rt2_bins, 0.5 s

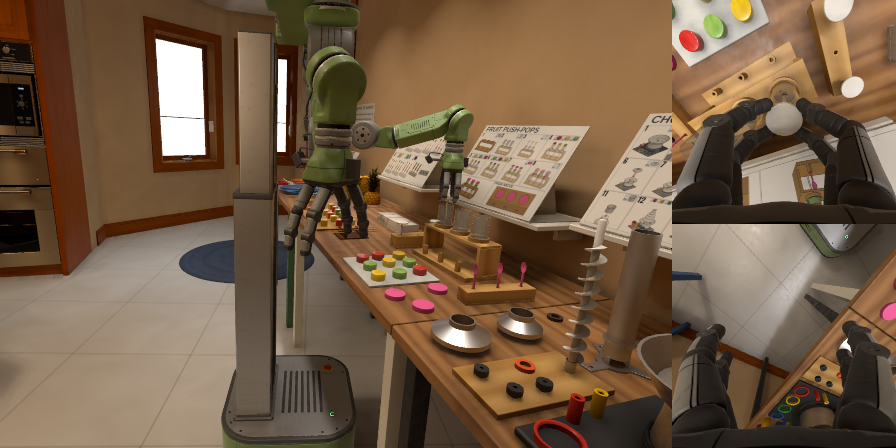R 67 -603 237, 0 0 -100, 71 70 0, 126, tips 18 -74 147, 18 74 147, -18 74 147, -18 -74 147. L 511 2 211, 0 0 -100, 22 98 0, 25, tips 19 20 147, 18 -20 146, -18 -21 146, -18 21 146. Base. Camera 18 -1222 415, 9 97 -24, 100 -8 5

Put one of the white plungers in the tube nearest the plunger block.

0 128 128 128 128 128 128 0 128 128 128 128 128 128 128 128 128 128 128 128 127 128 121 128 128 128 235 128 129 127 128 127 128 128 127 128 128 128 128 128 128 128
